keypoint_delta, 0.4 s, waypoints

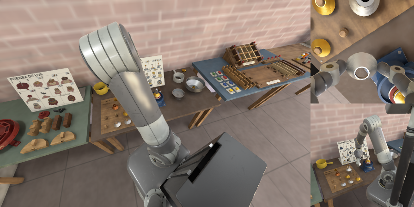R -120 653 532, 0 100 3, 31 -3 95, 52, tips 0 -39 176, 30 96 176, 0 36 178, -30 94 177. Base. Camera 792, 0 80 59, 100 0 0

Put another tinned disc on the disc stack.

R568445540502499515498500484t500506499i500499500m500491498r500500500 B499500500
